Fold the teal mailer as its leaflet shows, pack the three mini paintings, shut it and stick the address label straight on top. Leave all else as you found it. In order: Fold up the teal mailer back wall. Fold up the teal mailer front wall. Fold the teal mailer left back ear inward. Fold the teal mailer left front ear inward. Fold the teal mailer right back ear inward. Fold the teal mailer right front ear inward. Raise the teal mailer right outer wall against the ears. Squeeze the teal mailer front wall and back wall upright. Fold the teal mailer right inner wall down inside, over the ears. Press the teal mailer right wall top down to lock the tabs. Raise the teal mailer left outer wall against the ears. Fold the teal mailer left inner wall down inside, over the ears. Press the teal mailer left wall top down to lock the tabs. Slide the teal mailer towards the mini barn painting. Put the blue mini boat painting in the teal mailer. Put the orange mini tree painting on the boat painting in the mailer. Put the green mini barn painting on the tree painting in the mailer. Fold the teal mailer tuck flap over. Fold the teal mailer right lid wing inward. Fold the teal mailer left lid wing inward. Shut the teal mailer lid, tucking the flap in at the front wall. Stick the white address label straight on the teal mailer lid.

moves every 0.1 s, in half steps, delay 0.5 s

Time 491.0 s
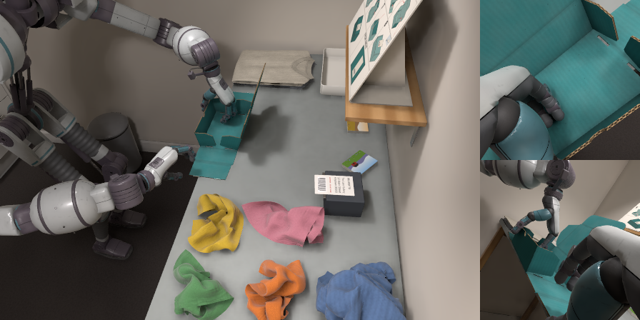C546 R437720466539579548549438561050t521523653i530593655m506593655e297697401 L461720537461591513415458531062t521483653i530401655m506400655e408684638

R513526498
R522536504500502503500
R531538512
R536524523 Lt499500500
R538504529
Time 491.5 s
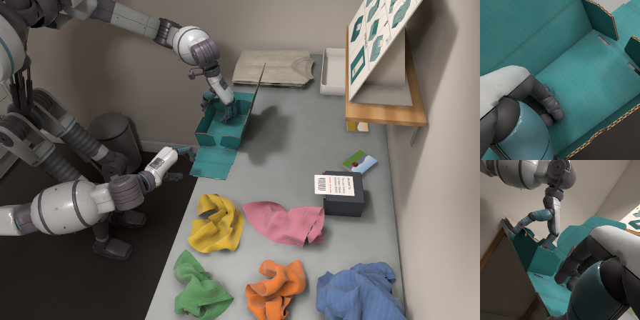C546 R437720466538579548549438562050t521523653i530593655m506593655e297697401 L461720537461591513414458531062t522483653i530401655m506400655e408684638

R534478527
R531460522500498500500 Li501476499
R530444521500494500500
R535436524500490500500 Lt500499499
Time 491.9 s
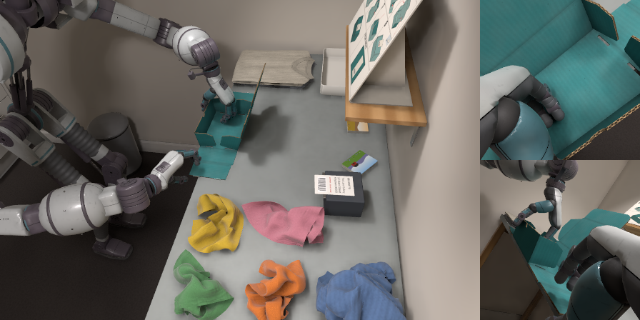C546 R441727468538579548550439561050t521523653i530593655m506593655e300700404 L461720537461591513414458531062t522483653i530401655m506400655e408684638

R543434528500488500500 Li501477498
R550436538500488500500
R551438547500486500500
R550444555500486500500e585488508
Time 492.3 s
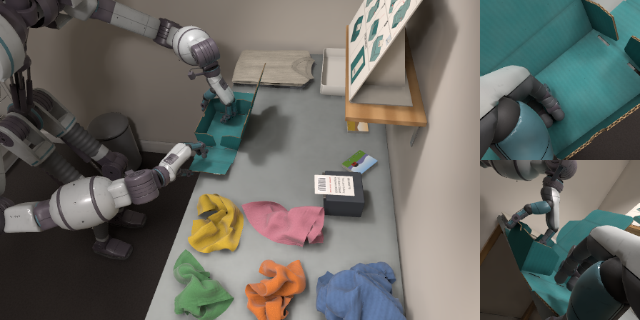C546 R447721473538579548549439562051t522522653i530593655m506593655e307701405 L461720537461591513414458531062t521484653i530401655m506400655e408684638

R547452565500490500500t500502500 Lt500500501
R542464568501492502500
R534476564501494502500
R527484547t500503500 Lt501499500
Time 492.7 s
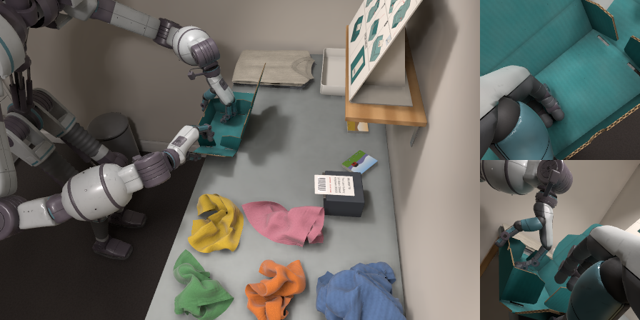C546 R455708480534579551544439566051t521522653i530593655m506593655e320699404 L461720537461591513414458531062t521483652i530401654m506400655e408684638

R512488513
R495490476498500501500
R480486435
R473484411497500502500 Lt500498500i501476499
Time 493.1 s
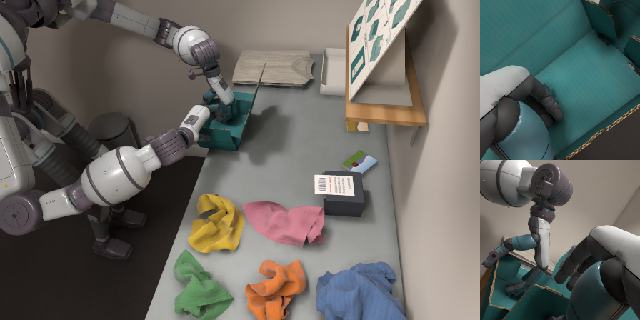C546 R463698493530579553539439569051t522522653i530593655m506593655e336698407 L461720537461591513415458531063t521484653i530401654m506400655e408684638

R470492396495500504500
R471502395494502505500t499501500
R473520394492502506500t500499500
R476534399492502506500e454470459
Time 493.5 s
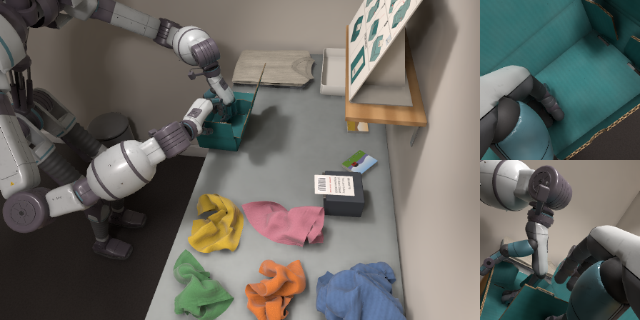C546 R463695494529580553539440570050t521523653i530593655m506593655e340697408 L461720537461591513415458531063t522484653i530401654m506400655e408684638

R482552410490502507500
R485570432490504507500
R495584462490506507500
R501584494490504507500
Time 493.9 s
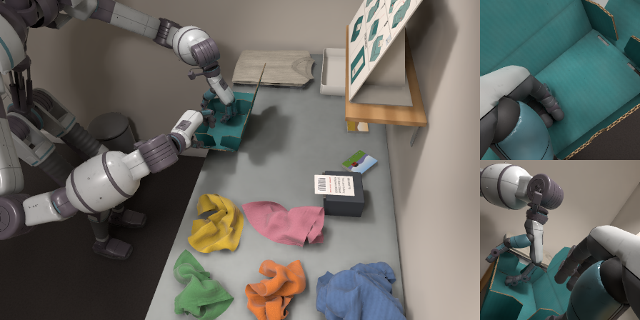C546 R457694474528582550540443571049t521524653i530593655m506593655e331692399 L461720537461591513415458531062t522483653i530401654m506400655e408684638

R513566528 Li502477500
R520540552497496502500
R523510567502492499500
R527490572503486498500
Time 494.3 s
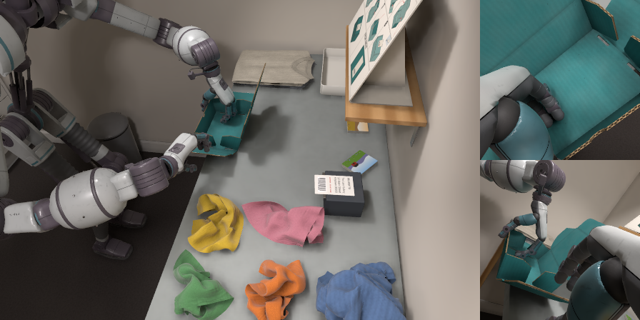C546 R452704457526586544544449574050t521523653i530593655m506593655e323687393 L461720537461591513415458531062t522483653i530401654m506400655e408684638

R527474569508484497500
R529470568508482497500e560508528 Lt499499501i502476498
R529474568506482498500m500501500e563506529 L498524501
R530480569505482496500e562506532
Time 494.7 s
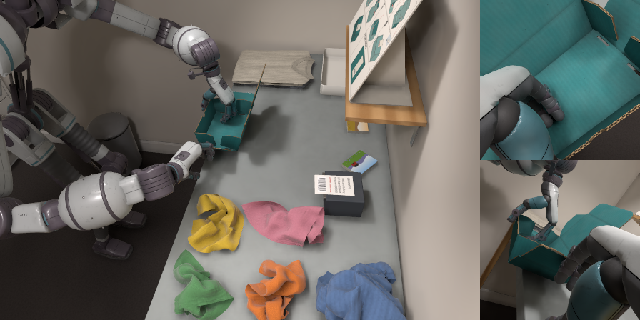C546 R454716463524588541545452576050t521523653i529593655m506593655e323691396 L461720537461591513414459531062t522483653i530401655m506400655e408684638

R527494569504484499500 Lt500499500
R527504565504488499500 Li501477498
R521514556504494499500
R518522549504498499500 Lt500499499
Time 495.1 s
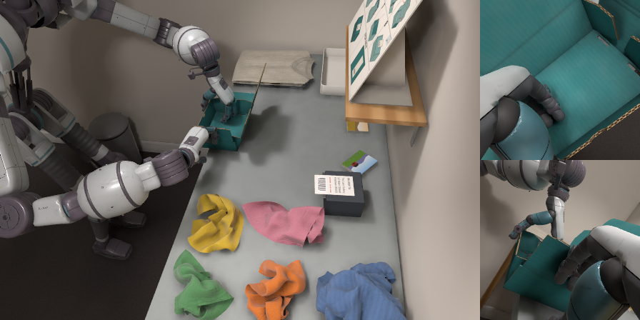C546 R458710477521585548535448578050t521523653i530593655m506593655e334694402 L461720537461591513414459531062t521483654i530401656m506400655e408684638

R514522537504500499500i500506501
R510520525i501507501 Li502477498
Ri501506501
Lt500498500
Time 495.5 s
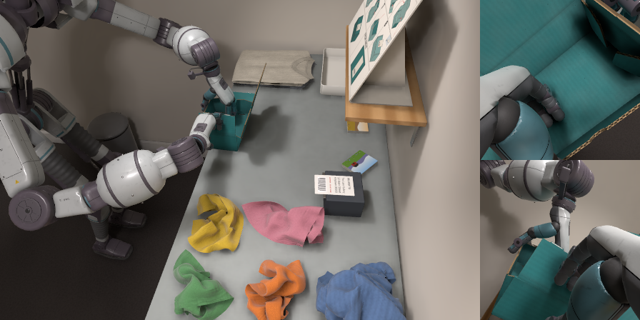C546 R463708491517584552526445579048t521523653i529589654m506593655e345696409 L461720537461591513414459531062t521484654i530401655m506400655e408684638

hold
Ri500499500 Lt500497500
Ri499498500 Li502478499
L496512501505502506500
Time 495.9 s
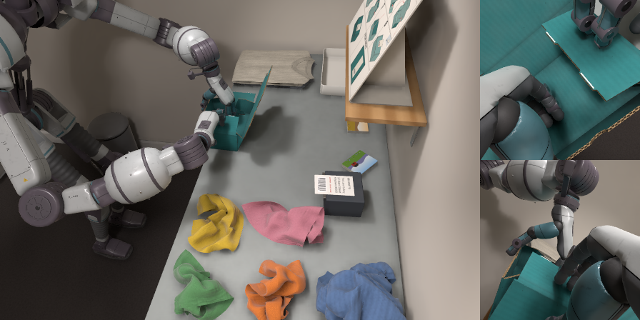C546 R465711497517582555525443578050t521523653i530593655m506593654e348699414 L461720537461591513414459531064t521484653i530400654m506400655e408684638

R502508496i499498499 L491498501505504506500i501479499
R501504494498500501500i500498499 L485470506502508506500
R499502491i500498499 L479438512498510504500i501482498
R496498491 L485414523490508500500t500495500i499509501m500502500
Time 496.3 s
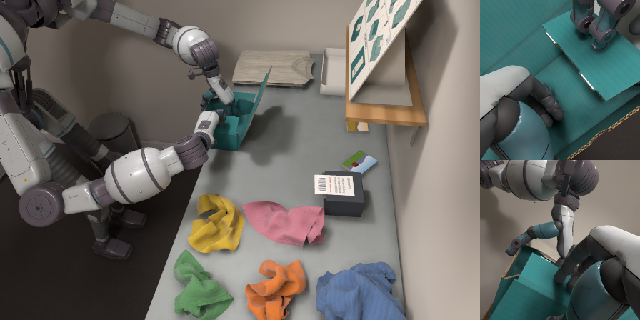C546 R465711497518582555525443578051t521523653i530595655m506593654e348699415 L461720537461591513414459531063t521484653i530400654m506400655e408684638

R493498490497498502500i500499500 L495410533483504497500t501484498i499525501m500506499
R491498491m500498500 L507430544474498499500t500502500i499506501m500500499
R494498492 L517456547468494501500i500499500m500498500
R495500494 L522482551464492501500i500497500
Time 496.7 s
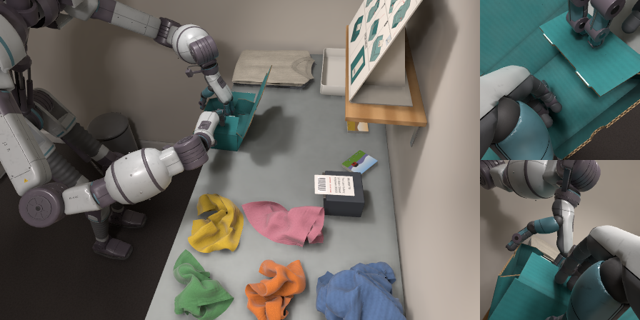C546 R465711497517582555525443578051t521523653i530593654m506594654e347699414 L458716538460590515416457534070t522482653i531381654m506400655e409683638

R496500495 L523496550463490500500i500505500e433496575
R498502497497500500500 L525504551461488501500t500502500
L525506551461488501500i500505500
Ri501499501m500501500 L526508550461488501500i500505500
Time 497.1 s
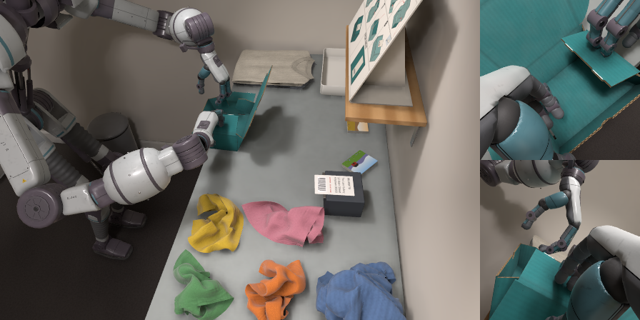C546 R464709495516583554525444579050t521523653i530593654m506593655e347698413 L458700544462593504416464540057t522476653i530394655m506403654e407679647

R500504500 L527510547461488501500t500499500i500501500
L527518537462488502500t500501500i500502500
L527530527464486501500t500501500i500502500
L527542513464484501500
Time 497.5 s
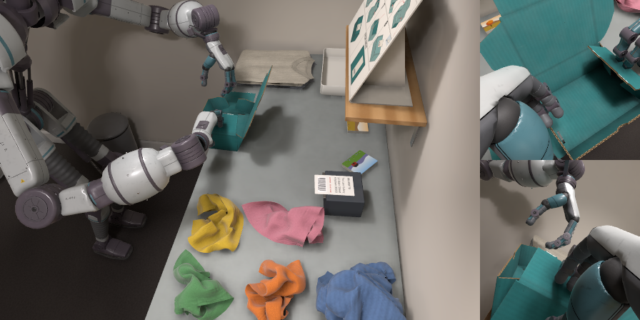C546 R463709494517583553525444579050t521523653i530593654m506593655e347698412 L463699552463590478413475543064t522483653i530396655m506401655e394678661

Ri500498499 L527550503464482501500
L528556497464482501500
L528558495464482501500
L526556496466482500500
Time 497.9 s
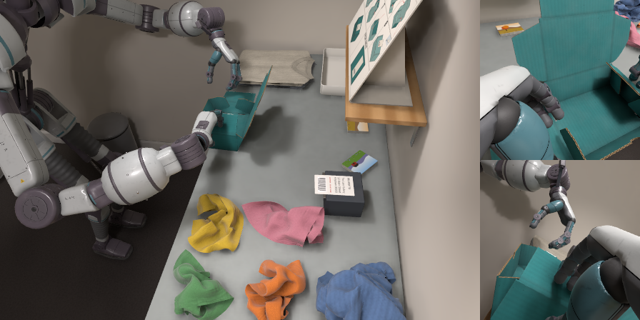C546 R463709494517583553525444579050t521523653i530593655m506594655e346698412 L468700560465581453410485541063t521483653i530399655m506401655e381679670

L525554494467482502500
Ri499500500 L519544496474486501500
L515532497481490501500
L509516499490494500500
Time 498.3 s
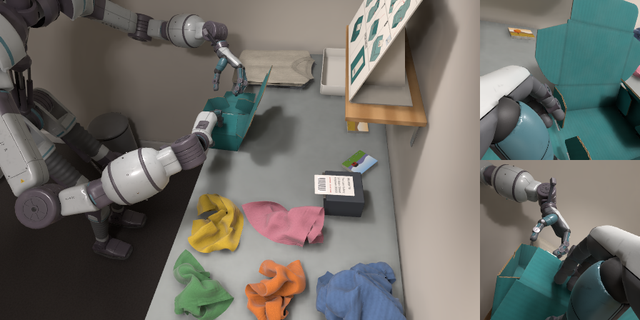C546 R463709494516583553525445579050t521523653i530592654m506594655e346698412 L474709560471566431406494533062t521484653i530401655m506401655e370689668

hold
hold
Ri500501500
hold
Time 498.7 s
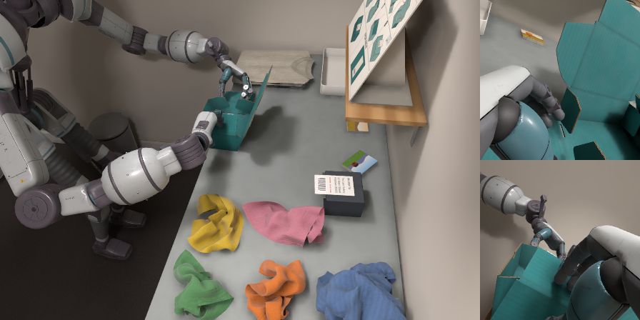C546 R463709494516583553525445579050t521523653i530592654m506594655e346698412 L479718558479550416403499524062t521484653i530401655m506401655e362700660

hold
hold
L497500500
L497498500
Ri501500501
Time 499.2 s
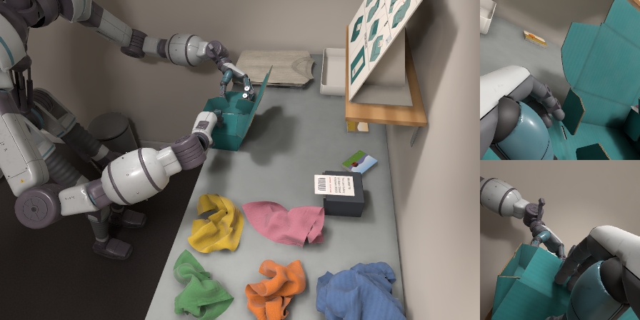C546 R463709494516583553525445579050t521523653i529593654m506594655e346698412 L480719558480547414402500522062t521484653i530401655m506401655e361703657

L500498500
hold
Ri500499500
hold
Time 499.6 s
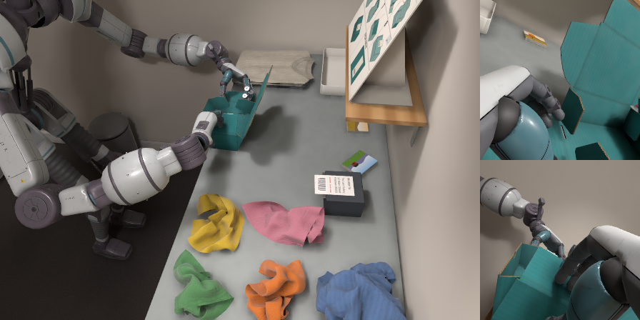C546 R463709494516583553525445579050t521523653i530593654m506594655e346698412 L479719558480547414402500522062t521484653i530401655m506401655e361703657

Ri500498500 Lt500506501i500491499m500497500
Ri500498499 Lt499525500i500473495m500481498
Lt500544490i500453484m500462491
Lt499547482i500455481m500454484
Lt499535480m500462482
Lt500519484i500483488
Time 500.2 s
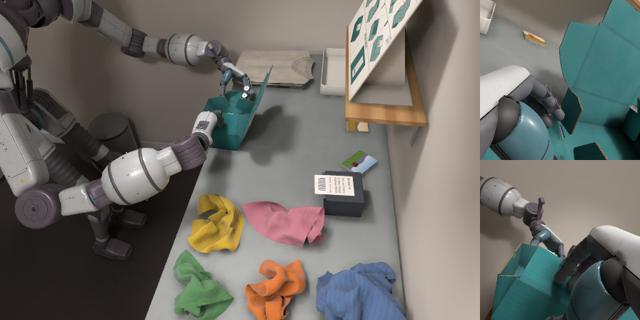C546 R463709494516583553525445579051t521523653i530594655m506594655e346698412 L479718558480547414402500522062t521484653i530401655m506401655e360702657

Lt501508491i500492494m500487491
Ri499500500
hold
L500502497
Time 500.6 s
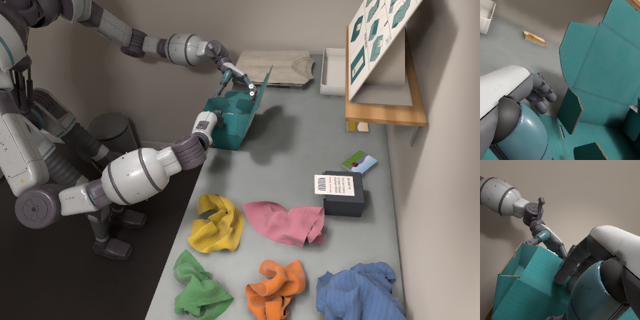C546 R463709494516583553525445579050t521523653i530593654m506594655e346698412 L479718558480547414402500522119t521525646i530357642m506365647e360702657

L501506487
Ri500500501 L500512473
L497516455500502500500
L494518443t500499501i500501501m500501501
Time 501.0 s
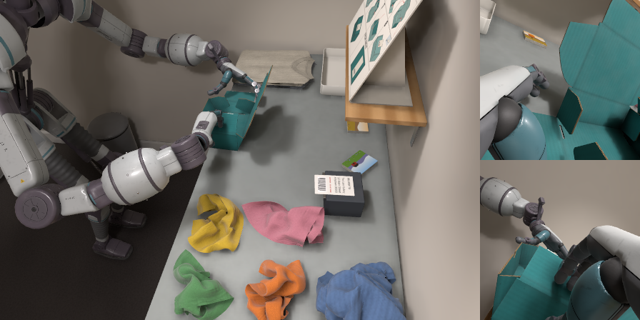C546 R463709494516583553525445579050t521523653i530593654m506594655e346698412 L479718558480547414402500522119t521544630i530341631m506341632e360703657

L492510444t500495504i500505505m500505505
L492504454t500492508i500508508m500508508
L495496472t500489510i500510510m500510510
L496494484t501489509i500500499m500511509
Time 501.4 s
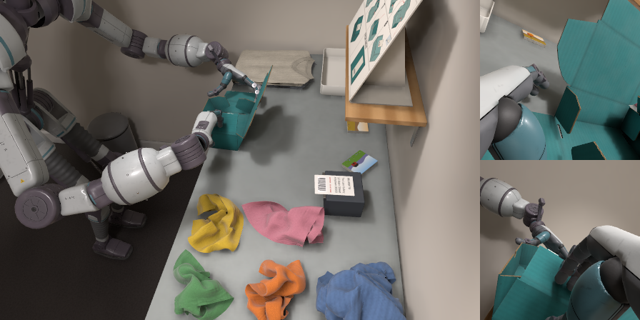C546 R463709494516583553525445579050t521523653i529593654m506594655e346698412 L479719556480547414402500522119t521544630i530341631m506340631e361703656

Ri501502500 L496494491t501487509m500511509
Ri501502499 L498494497t502496504m500512508
L500494500t502503497i501503502m500503502
L500496500t502502497i500505504m500500498
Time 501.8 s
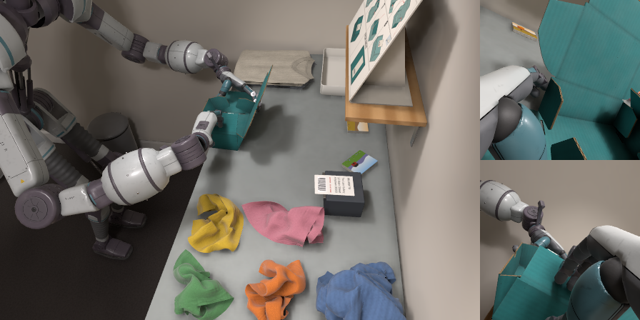C546 R463709494516583553525445579050t521523653i529592655m506594655e346698412 L478722545480547414403500523119t521541633i530343634m506344636e363706651

Lt501499499i500506505m500499498
Lt500496503i500505504m500501499
Lt500496503i500505503
Lt500499501i500503502m500501500
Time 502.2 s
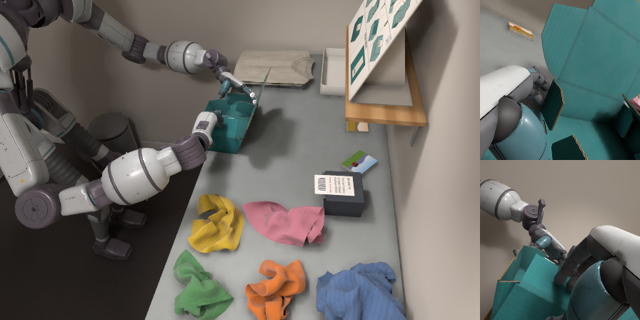C546 R463709494516583553525445579050t521523653i530592655m506594655e346698412 L477720543479547414403500523119t520532642i529343634m506356647e363706651

hold
hold
Lt500499501i501503502
Lt501498501i501504502m500501501
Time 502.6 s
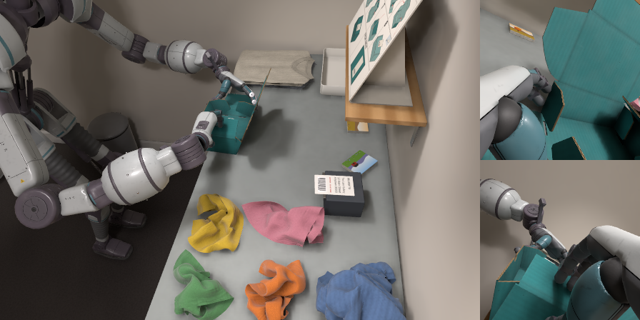C546 R463709494517583553525445579050t521523653i530593654m506593654e346698412 L478720544480547414403500523119t522533640i529347637m505358646e363706651

Li500505503
Lt500497502i500505503m500502502
Rm500501501 L499500498500502500500t500497502
Lt500495502i501505503m500502501
Lt501494502i501505503m500503501
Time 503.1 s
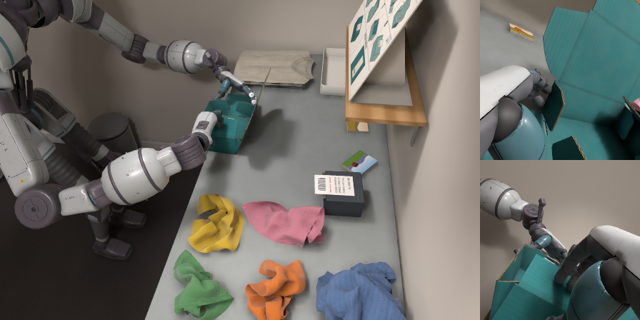C546 R463709494517583553525445579050t521523653i530593654m506593654e346698412 L478720544480547414403500522119t521532641i529348638m505358646e363706651

Lt501494502i501506503m500504501
Lt501494503i500506503m500503501
Lt500493503m500503501
Lt500496502i500504503m500501501
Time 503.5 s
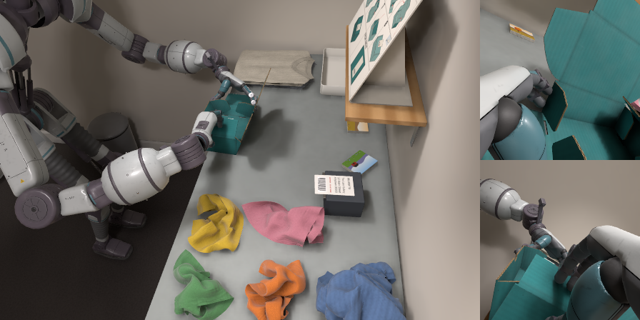C546 R463709494517583553525445579050t521523653i530593654m506593654e346698412 L477720544480547414403500523119t521531642i529350640m505359648e363706651

Rm500502501 L502502499t499500500i500501501m500499500
L503504498499502498500t498502499i500499499m500498499
L506508498496502498500t498502499m500498498
L509510499496502498500t501503498i500498498m500498498
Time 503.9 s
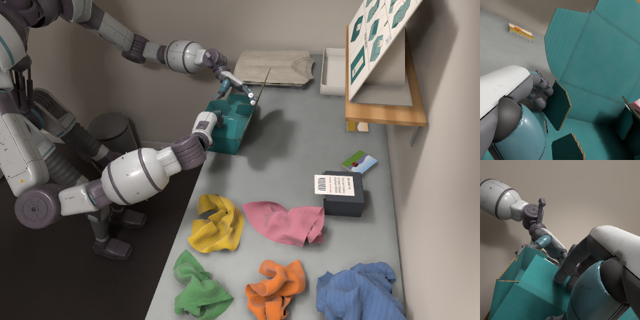C546 R463709494517583553525445579050t521523653i530593654m506593654e346698412 L477720544480547414403500523119t521527643i529352641m505363649e363706651

L509512499494502499500i500498498m500498498
L509510499495504496500t502504498i500495495m500495497
Rm500501500 L507512500495504496500t500508494i500490491m500488492
L508510501495502496500t500512490i500490491m500484488
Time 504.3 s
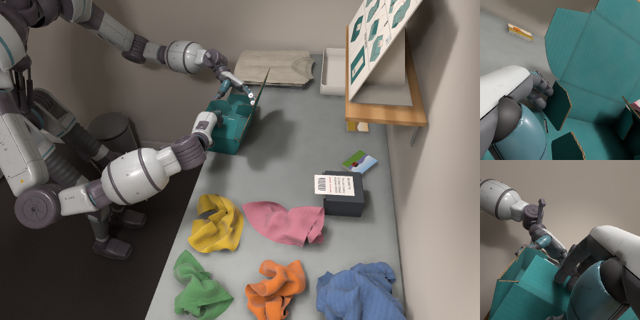C546 R463709494517583553525445579050t521523653i530593654m506593655e346698412 L478720543480547414403501524119t520528643i529352641m505362649e363706651

L508512501494502499500t500511490i500494495m500485488
L509510499496502498500m501490492
L507508493496502498500t500503497
Rm500499500 L503508488496502498500
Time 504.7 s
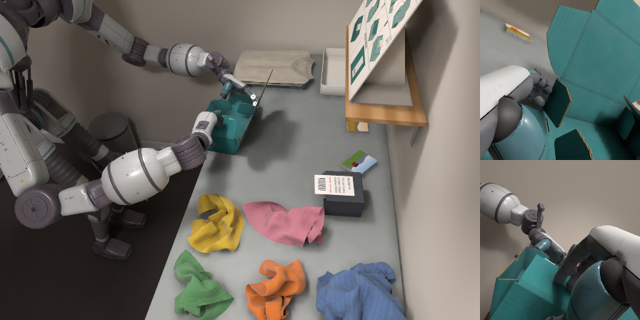C546 R463709494517583553525445579050t521523653i530593654m506594655e346698412 L479722543479544413403503525119t521531641i530348637m505358645e363708648

L496506478
L493504473t500497502i500503503m500503503
L489502468t501494505i500506506m500506506
L492500471t500491510i500509509m500509509
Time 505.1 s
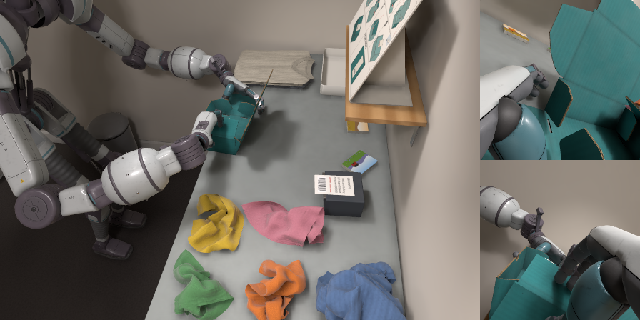C546 R463709494517583553525445579051t521523653i530593654m506594655e346698412 L481724543478542412404506527119t521544631i530340630m506341632e364710645

Rm500501500 L494496477503500500500t501488510i500511509m500511509
L495494486505500504500t501489508i501500499m500511509
L496490495506498505500t501497502m500511508
L497488500506498505500t502502497m500511508
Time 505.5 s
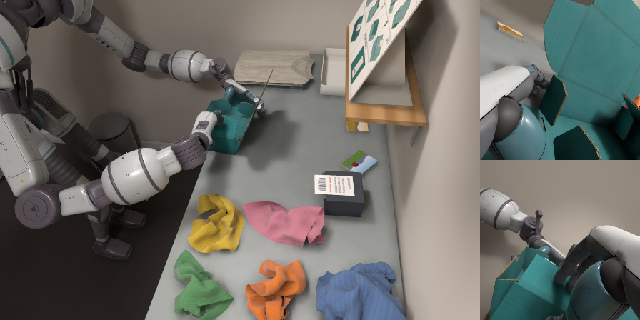C546 R463709494517583553525445579050t521523653i530593654m506593654e346698412 L480725539477540411404507527119t521544630i529341632m506341633e364712641

L501486504508498504500m500511507
Rm500501501 L501486504506500505500t502496502i500503502m500500499
L501490504505500504500t501487509i499506504m500498497
Lt501482511i499509505m500499497
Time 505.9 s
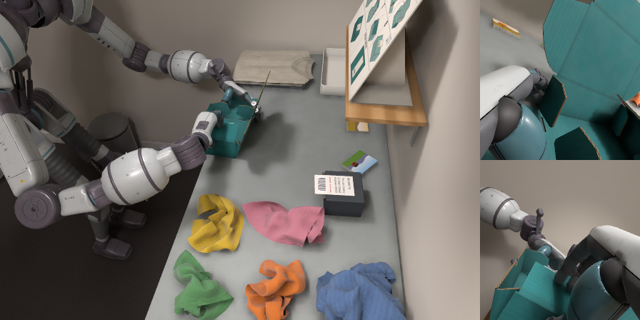C546 R463709494517583553525445579050t521522653i530593654m506592654e346698412 L479724535477542412404505528119t519536638i530345636m506354645e365712641

Lt502487507i500506503
L502498499t502490506i500506503m501506501
Rt501501500 Lt502491505i500506503
Rt501502500 Lt502490506m501507501
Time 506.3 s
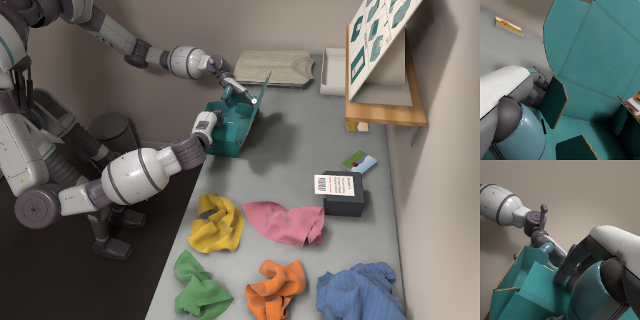C546 R463709494517583553525445580051t521522653i530593654m506593654e346698412 L479722536476545414404501528119t520538636i530346635m506360650e367709644

Rm500501500 Li500506503
Lm501507502
Rt502502500 Lt501489505i499507504m501508502
R500502500 L499502498t501488506i499508505m501508503
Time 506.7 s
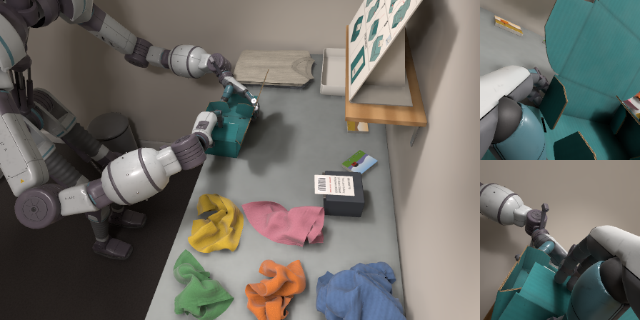C546 R463709494517583553525445580051t521522653i530593654m506593655e346698412 L479721537475545414404500528119t519532640i530349637m506359648e367708645

R500502497 L496502498
R501502492501498502500 L494502499500496500500t501487506m501509503
R502502486 L492504499
R503502480502498499500 L490504500500496500500t501487505i500506503m501509502
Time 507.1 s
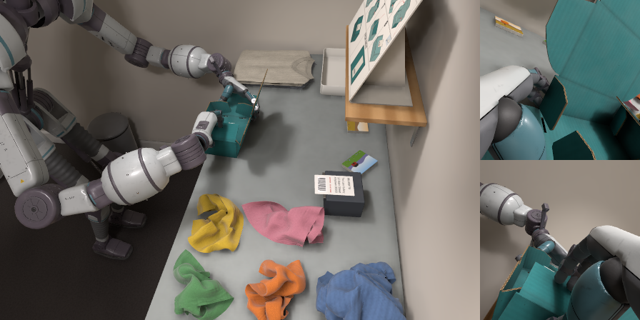C546 R463709494517583553525445580051t521522653i530593654m506593654e346697412 L479721537475545414404500528119t519531642i530350638m506359648e367708645

R505502476500496500500 L490504500501494502500t501487504i500505503m501510502
R505502476500496500500 L491506501t500489504i501504503m501511503
R506500478t499500500m500498501 L491506501502494499500i500504503m500511503
R503502483500498500500 L492504503t499492503i500505503m500512504
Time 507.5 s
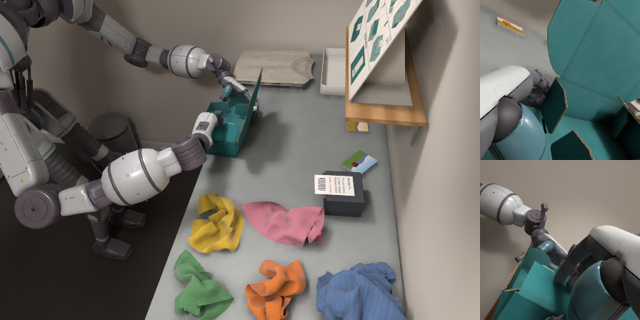C546 R463709493516583553525445580051t522523653i530593654m506594654e347697412 L478722537477545414403500526119t519529643i529354641m506361649e366708645

R503502488t499499500m500498500 L490504503500496500500t499491503i500505503m500513504
Rm500498499 L492504503t499490503i500504502m500513503
R502502499 L494504502500498500500t499489504i500505502m500514503
R500500500 L498502501501498502500t499489503m499515503
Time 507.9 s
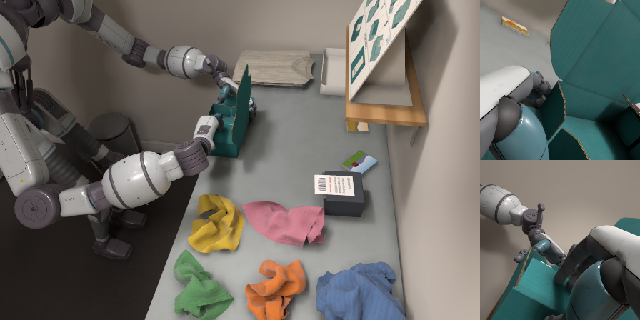C546 R464709488515583554523444580050t523524653i530593654m506595655e347696411 L477723537479545413403500523119t520523645i530359644m506362650e364709646

Rm499499500 L498502501i500506502
Lt498489503
hold
Rm500499500
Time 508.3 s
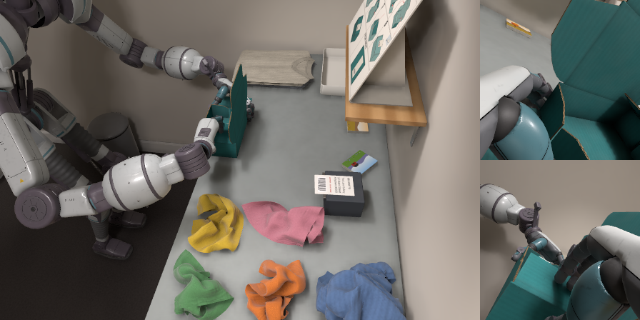C546 R464709486515583554522444580050t522523653i530593654m506594655e348696411 L475723537482545413402501520119t520523646i530361646m507362652e361709647

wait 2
R504504502497500502500
R506508505494500502500m501499500 Lt498491503i500507503
R513516511490500503500
R517522513484500504500t500502500m500498500
R519524516479498505500t499500500m499500500
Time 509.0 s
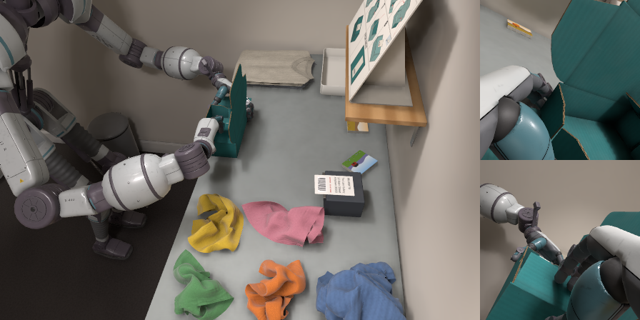C546 R464709486515583554522444580050t522523653i530593654m505593654e348696411 L475723537483546413402501519119t520522646i530362646m507362652e360710647

R518524514476500508500t500507499i499497500m500498500
R511524512471500508500t500506499m500499500
R507524510467500509500
R505524506465500510500i500499500e538464488
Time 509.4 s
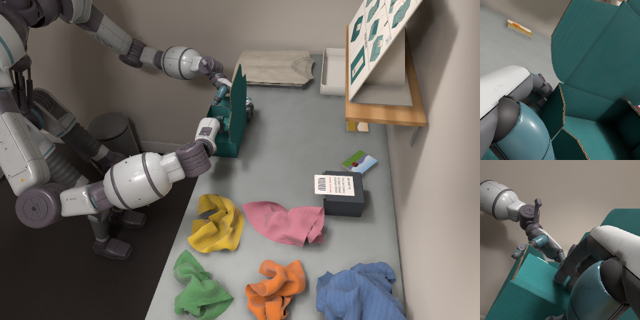C546 R465711487514585551522447582050t522523653i530593654m506593654e349695411 L475723537483546413402501519119t519523646i530362647m507363652e360710647

R504522505465500510500
R502520503467500509500t500502500i500498500m500497500
R501520504470500509500t500502500 Lt499490502
R501518502476500508500m500497500
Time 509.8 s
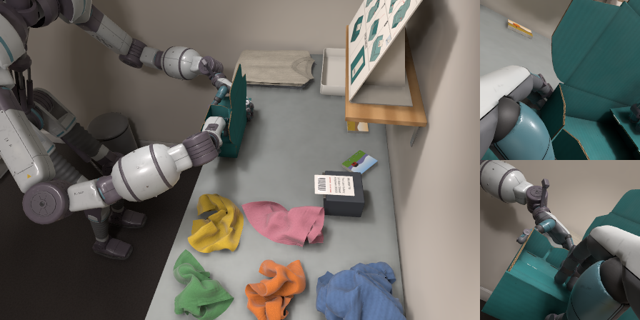C546 R468715489510592538524461589044t522528653i530591654m506592654e356692411 L475723537483545413402501519119t520524646i530363647m507363652e360710647

R500514500484500504500t500502500i500498500m500497500
R500506500491500501500t500502500 Li499508503m499513503
Rt500502500i500498500m500498500
Rt500502500i500498500m500498500
